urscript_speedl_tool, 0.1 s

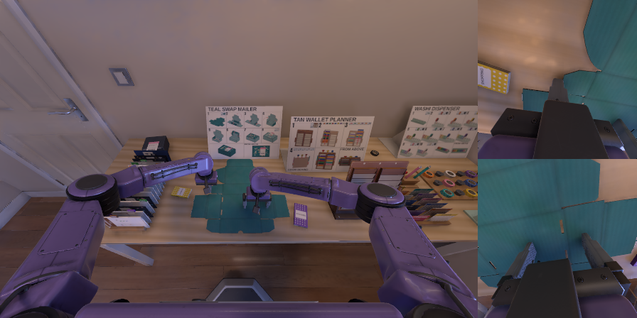R 80 698 345, 0 100 0, 100 0 1, 94. L -149 697 427, -2 100 1, 100 2 2, 0. Base. Head 0 48. Camera 712, 0 74 67, 100 0 0

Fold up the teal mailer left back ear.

speedl(in_tool([0.000, 0.000, 0.000, 0.00, 0.00, 0.00]), a=5) # right
rq_move(0) # right
speedl(in_tool([0.001, 0.019, -0.056, -0.36, 0.02, 0.03]), a=5) # left
rq_move(255) # left
set_base([0.000, 0.000, 0.00])
set_head([0.00, 0.00])
